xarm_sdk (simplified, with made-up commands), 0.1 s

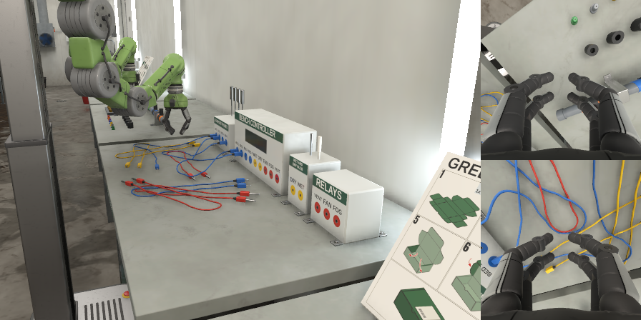R 389 141 90, 0 0 -100, -94 35 0, 22, tips 18 -19 147, 18 19 146, -18 19 146, -18 -19 147. L 267 579 146, 0 0 -100, 49 87 0, 22, tips 18 19 147, 18 -19 147, -18 -19 147, -18 19 147. Base. Camera 48 -1462 454, 34 89 -29, 93 -36 0
right.set_servo_cartesian([388.8, 140.6, 89.7, -179.8, 0.2, -110.7])
right.set_gripper_position(150)
right.move_thumb(18.5, -19.0, 146.5)
right.move_index(18.4, 19.3, 146.2)
right.move_middle(-18.4, 19.5, 146.4)
right.move_ring(-18.4, -19.3, 146.5)
left.set_servo_cartesian([266.6, 579.4, 145.8, -179.8, 0.0, 150.8])
left.set_gripper_position(147)
left.move_thumb(18.5, 18.8, 146.7)
left.move_index(18.4, -19.1, 146.6)
left.move_middle(-18.4, -19.2, 146.8)
left.move_ring(-18.4, 19.4, 146.7)
base.move(0.0, 0.0, 0.0)

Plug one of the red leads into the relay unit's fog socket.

right.set_servo_cartesian([359.9, 144.9, 87.0, -180.2, -0.2, -87.2])
right.set_gripper_position(152)
right.move_index(18.4, 19.6, 146.1)
right.move_middle(-18.4, 19.3, 146.4)
right.move_ring(-18.4, -19.4, 146.5)
left.set_servo_cartesian([267.2, 579.0, 145.9, -180.0, -0.2, 150.8])
left.set_gripper_position(144)
left.move_thumb(18.5, 18.6, 146.8)
left.move_index(18.4, -18.7, 146.5)
left.move_middle(-18.4, -18.7, 146.8)
left.move_ring(-18.4, 19.1, 146.6)
base.move(0.2, 0.0, 0.0)
